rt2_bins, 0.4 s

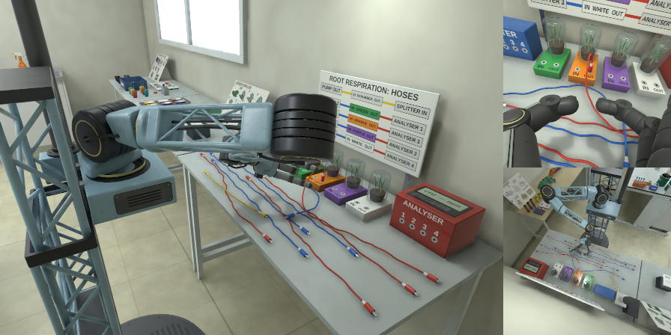R 647 19 140, 88 6 -47, 11 -99 9, 23, tips 0 -24 157, 30 123 159, 0 22 160, -30 123 158. Base. Camera -23 -839 659, 46 78 -43, 86 -51 0

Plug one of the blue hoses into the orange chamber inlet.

0 115 99 110 128 189 144 217 128 129 128 128 128 128 128 127 128 128 128 128 128 128 128
